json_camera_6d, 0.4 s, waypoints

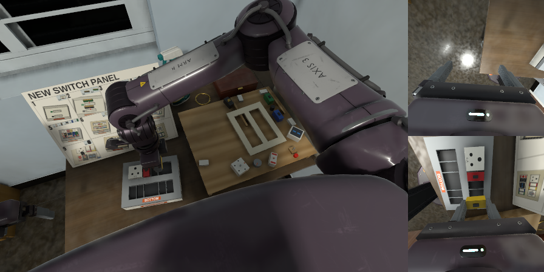R -152 83 618, 0 50 87, -21 -85 49, 44. L -490 239 521, 0 50 87, 94 -29 17, 110. Base. Head -20 60. Camera 699, 0 -50 -87
{"right": {"position": [-0.152, 0.083, 0.618], "rotation": [-0.978, 0.181, -0.102, -0.208, -0.847, 0.488], "gripper": 0.044}, "left": {"position": [-0.490, 0.239, 0.521], "rotation": [-0.341, -0.815, 0.468, 0.940, -0.295, 0.171], "gripper": 0.110}, "base": [0.000, 0.000, 0.000], "head": [-0.348, 1.049]}

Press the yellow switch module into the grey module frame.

{"right": {"position": [-0.179, 0.099, 0.639], "rotation": [-0.986, 0.145, -0.081, -0.166, -0.856, 0.489], "gripper": 0.034}, "left": {"position": [-0.489, 0.239, 0.521], "rotation": [-0.341, -0.815, 0.468, 0.940, -0.295, 0.172], "gripper": 0.110}, "base": [0.000, 0.000, 0.000], "head": [-0.347, 1.049]}
